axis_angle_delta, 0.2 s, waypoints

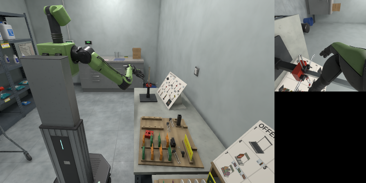R 529 -567 1100, 5 -82 -57, 100 7 -1, 96, tips 15 -12 123, 24 104 125, 6 106 125, -10 40 66. Base. Camera -878 -584 1579, 91 6 -42, 7 -100 1

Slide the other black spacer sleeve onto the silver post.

position: 1.0 0.1 3.0; rotation: -0.79 -0.05 -0.61 0.2; gripper: 8.1; thumb: 0.0 1.7 0.2; index: 0.0 -1.2 0.1; middle: 0.0 -1.2 0.0; ring: 0.0 0.0 -0.1
base: 0.0 0.0 0.0
